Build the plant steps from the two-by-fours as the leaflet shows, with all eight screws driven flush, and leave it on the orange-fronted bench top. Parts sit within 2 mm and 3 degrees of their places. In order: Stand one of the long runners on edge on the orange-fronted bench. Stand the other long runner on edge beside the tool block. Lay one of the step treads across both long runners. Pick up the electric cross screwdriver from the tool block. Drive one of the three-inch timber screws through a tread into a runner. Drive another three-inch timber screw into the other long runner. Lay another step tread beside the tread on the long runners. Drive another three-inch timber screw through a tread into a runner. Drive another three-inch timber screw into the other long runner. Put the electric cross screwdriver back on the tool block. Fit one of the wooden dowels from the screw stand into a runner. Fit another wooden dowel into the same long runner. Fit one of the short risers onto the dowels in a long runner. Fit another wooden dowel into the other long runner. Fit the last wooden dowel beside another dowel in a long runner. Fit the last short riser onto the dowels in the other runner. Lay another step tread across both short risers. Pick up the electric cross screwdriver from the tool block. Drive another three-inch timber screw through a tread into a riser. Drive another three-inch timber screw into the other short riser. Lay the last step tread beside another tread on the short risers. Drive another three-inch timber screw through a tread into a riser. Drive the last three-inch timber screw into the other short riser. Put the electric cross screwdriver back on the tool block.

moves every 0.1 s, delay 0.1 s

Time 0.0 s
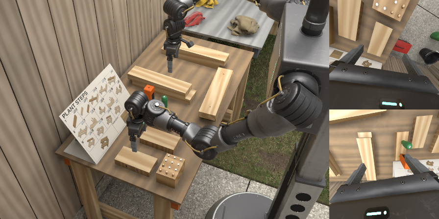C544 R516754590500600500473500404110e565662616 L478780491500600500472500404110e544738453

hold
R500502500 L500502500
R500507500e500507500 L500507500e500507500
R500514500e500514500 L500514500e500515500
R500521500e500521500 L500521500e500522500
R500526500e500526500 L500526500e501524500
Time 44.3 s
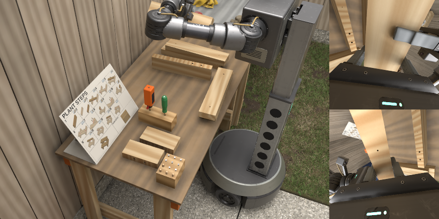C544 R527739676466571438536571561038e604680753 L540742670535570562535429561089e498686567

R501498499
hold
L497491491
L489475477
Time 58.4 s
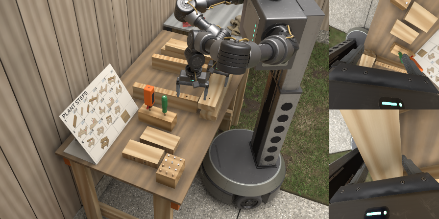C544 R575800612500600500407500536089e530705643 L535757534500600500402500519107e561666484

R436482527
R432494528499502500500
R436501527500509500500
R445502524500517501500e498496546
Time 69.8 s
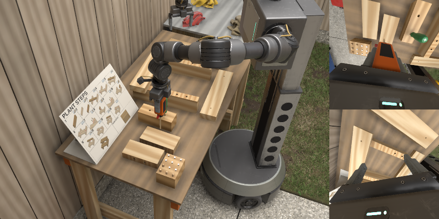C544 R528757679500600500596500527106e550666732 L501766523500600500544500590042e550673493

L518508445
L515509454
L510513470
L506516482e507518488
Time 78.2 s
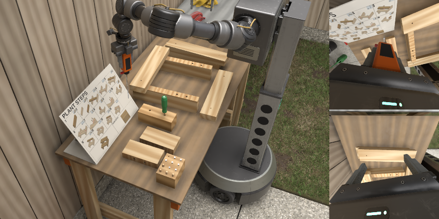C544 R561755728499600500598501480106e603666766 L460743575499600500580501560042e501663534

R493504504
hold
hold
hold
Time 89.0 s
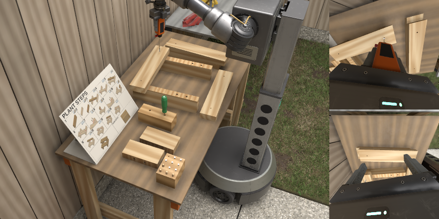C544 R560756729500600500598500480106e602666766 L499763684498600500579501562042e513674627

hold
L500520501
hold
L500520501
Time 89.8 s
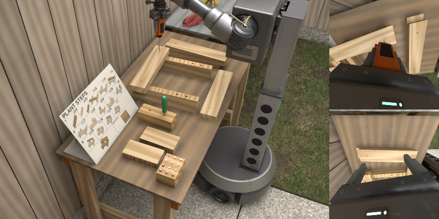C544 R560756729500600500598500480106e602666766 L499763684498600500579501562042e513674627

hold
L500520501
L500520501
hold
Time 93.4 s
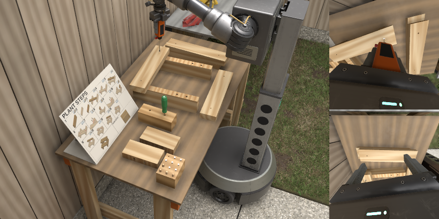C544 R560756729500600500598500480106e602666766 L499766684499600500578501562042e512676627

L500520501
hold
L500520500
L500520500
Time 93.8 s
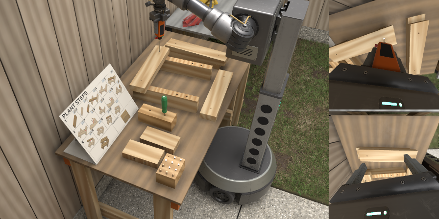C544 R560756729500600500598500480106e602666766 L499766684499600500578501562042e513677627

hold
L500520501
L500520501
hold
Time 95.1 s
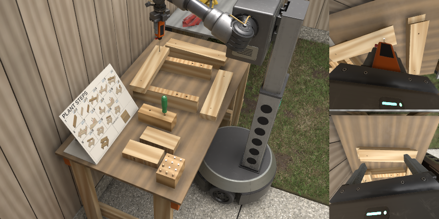C544 R560756729500600500598500480106e602666766 L499767684498600500578501563042e513677627

L500506500
L500493500
L500481500
L501472500
L502477499
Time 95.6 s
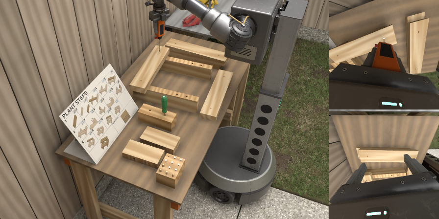C544 R558757730501600500598499479106e602666766 L498765684500600499580500560042e513675626

hold
hold
hold
hold
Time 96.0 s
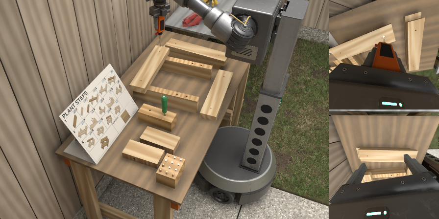C544 R559756729500600500598500479106e602666766 L499759684500600500580500560042e514671626

hold
hold
L502499499
hold
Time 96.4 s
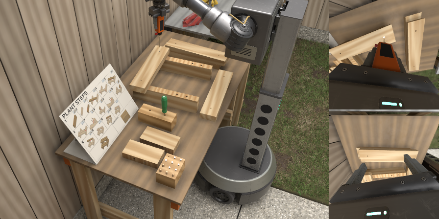C544 R559757729500600500598500480106e602666766 L499759684500600500580500560042e514671626

hold
hold
hold
hold
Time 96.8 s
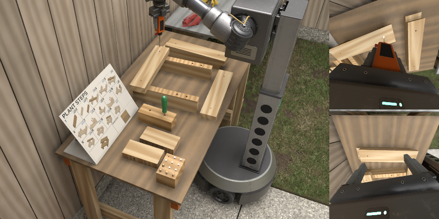C544 R559757729500600500598500480106e602666766 L499759684500600500580500560042e513671626

B501500504
B501500515
B500500532
R498500498 B500500548
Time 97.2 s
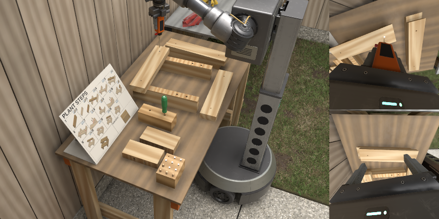C544 R557757729500600500598500481106e600666766 L498759683500600500579500561042e513671624

L499499496 B500500560
L499499496 B500500568
R499500498 B500500571
B500500569
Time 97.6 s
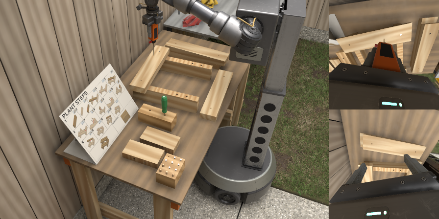C544 R539757715500600500600500497106e576666760 L489759660500600500568500573042e514671605

B500500562
B500500552
B500500538
R502500501 B500500522
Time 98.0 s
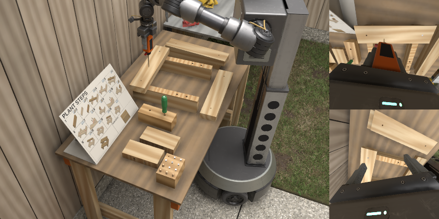C544 R523757697500600500599500516106e550666748 L483759634500600500553500585042e518671585

R502500502 L501498502
R502500503 L501498503
hold
hold
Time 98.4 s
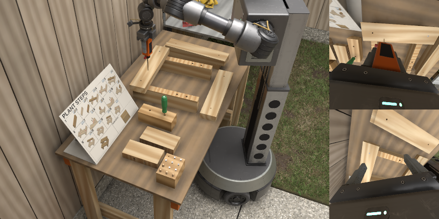C544 R520757694500600500598500520106e545666745 L483759628500600500550500587042e520671581

hold
hold
hold
L501499501
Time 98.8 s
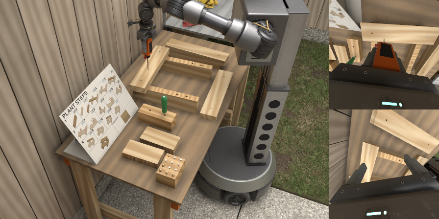C544 R520757694500600500598500520106e546666745 L483759629500600500550500587042e519671581

hold
hold
hold
L501500481
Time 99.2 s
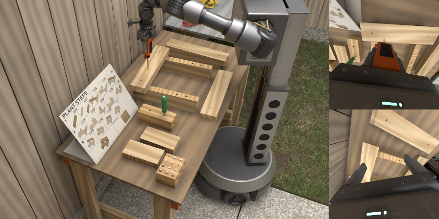C544 R520757694500600500598500520106e546666745 L483759629500600500550500587042e520671581

L502501461
L502502439
L503503427
L504504421
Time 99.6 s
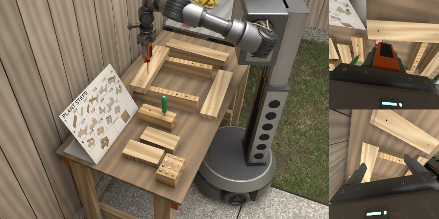C544 R520757694500600500598500520106e546666745 L483760617500600500550500586042e517670568

L504504422
L504504423e509496433
L505504423e513497436
L508504423e518497437
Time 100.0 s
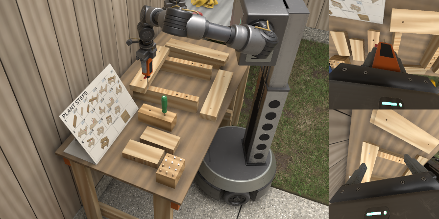C544 R520757694500600500598500520106e546666745 L484762586500600500550500587042e517668540

L511504422e522499437
L517504424e526504437
L522504426e530511435
L528504428e536511436
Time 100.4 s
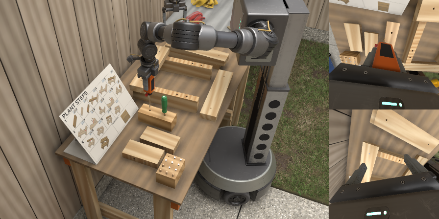C544 R520757694500600500598500520106e546666745 L488764557500600500550500587042e525668515

L532504429e541509440
L535504430e546508444
L536504430e549511448
L534504432e551511453
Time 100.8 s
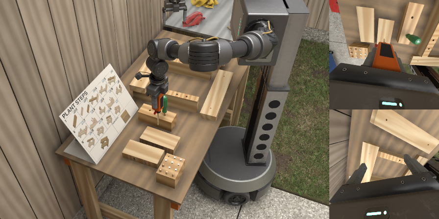C544 R520757694500600500598500520106e546666745 L499766529500600500550500587042e540673491

L533505434e552513458
L530506441e547516466
L526508449e540516474
L518512465
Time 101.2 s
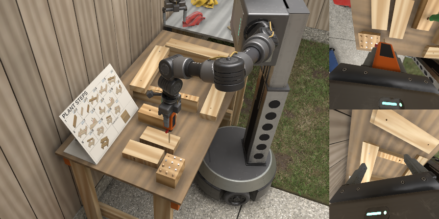C544 R520757694500600500598500520106e545666745 L512769503500600500550500587042e560678474

L510516479
L504512491
L501505497
hold
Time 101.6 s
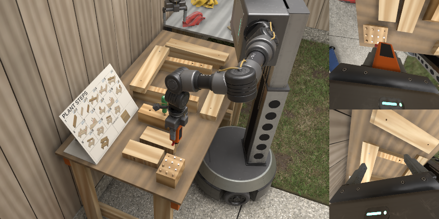C544 R520757694500600500598500520106e546666745 L517774493500600500550500587042e567683469

hold
hold
hold
hold
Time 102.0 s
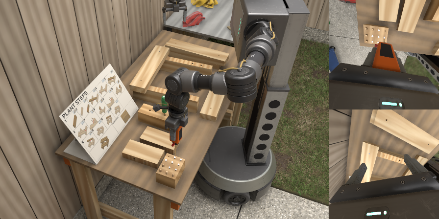C544 R520757694500600500598500520106e546666745 L517774493500600500550500587042e568683469

L499499502
hold
hold
L500498500
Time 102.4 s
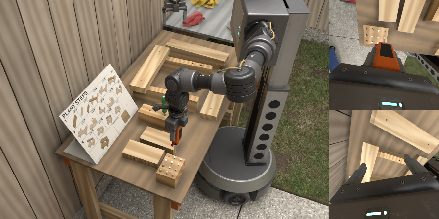C544 R520757694500600500598500520106e546666745 L516775493500600500550500587042e567683469

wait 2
L500503501e501507498
L499507501
L500508500
L500505500e500506499
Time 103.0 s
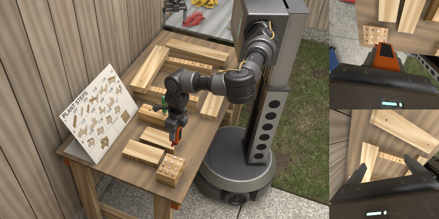C544 R520757694500600500598500520106e546666745 L516776493500600500550500586042e567685469

L501504500
L500503501
L501502500
hold
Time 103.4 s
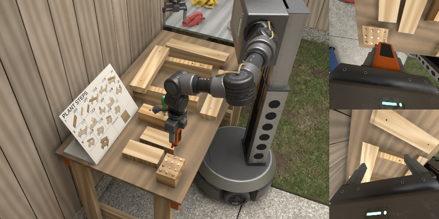C544 R520757694500600500598500520106e546666745 L516778493500600500550500587042e567687468

L500502499
hold
hold
hold
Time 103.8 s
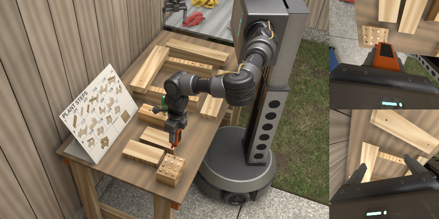C544 R520757694500600500598500520106e546666745 L516778493500600500550500587042e567687468

hold
hold
hold
hold
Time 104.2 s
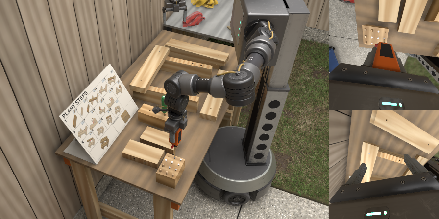C544 R520757694500600500598500520106e546666745 L516778493500600500550500587042e567687468

hold
hold
hold
hold
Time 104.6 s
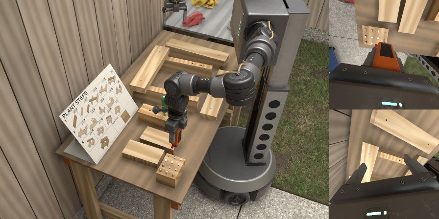C544 R520757694500600500598500520106e546666745 L516778493500600500550500587042e567687468

L500496500
L500492500
L500486501
L500483501
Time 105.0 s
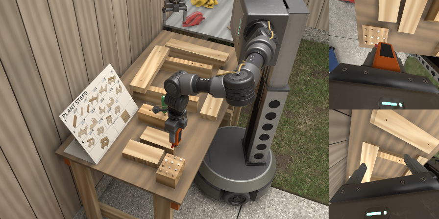C544 R520757694500600500598500520106e546666745 L516777493500600500550500587042e567687468

L500482501
L500482501
L500482500
L500481500
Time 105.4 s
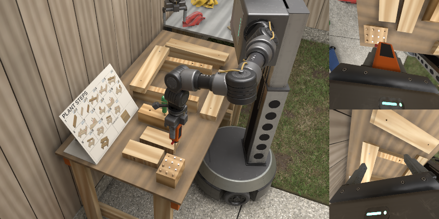C544 R520757694500600500598500520106e546666745 L516771493500600500550500587042e568685468

L500481500
L500480501
L500479501
L500478501e502490501
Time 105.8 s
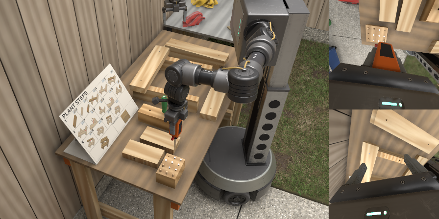C544 R520757694500600500598500520106e546666745 L516764493500600500550500587042e569683468

L500479500e502486502
L501482500e502485503
L501489500e502490502
hold
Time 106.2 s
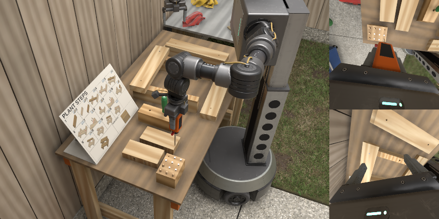C544 R520757694500600500598500520106e546666745 L516757493500600500550500587042e570678469

hold
L500499500
hold
L500506501
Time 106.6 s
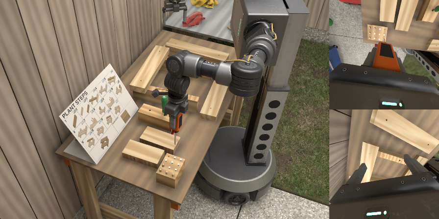C544 R520757694500600500598500520106e546666745 L516756493500600500550500587042e570677469

L501519501
L501531500
L500536500
L500534500
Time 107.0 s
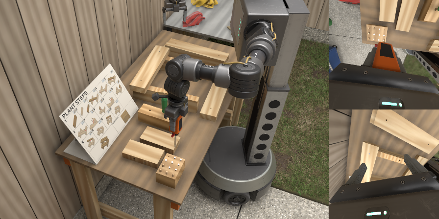C544 R520757694500600500598500520106e546666745 L516762493501600500550500587042e569680469

L501528500
L501519500
hold
L500501501
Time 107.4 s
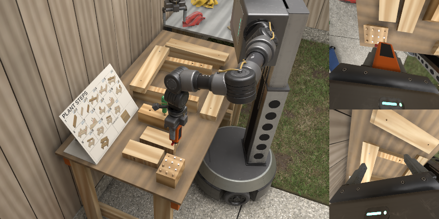C544 R520757694500600500598500520106e546666745 L516774493501600500550500586042e567684469

hold
hold
L500503500
L501507501
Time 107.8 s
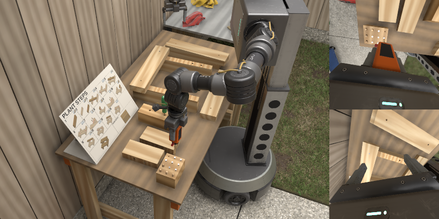C544 R520757694500600500598500520106e546666745 L516775493500600500550500587042e567685469

L501508501
L500505500
L500503500
L500502500
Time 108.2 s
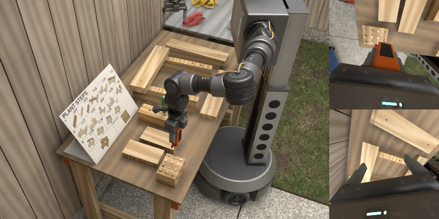C544 R520757694500600500598500520106e546666745 L516778493500600500550500587042e567686469

L501503501
hold
L500501500
hold
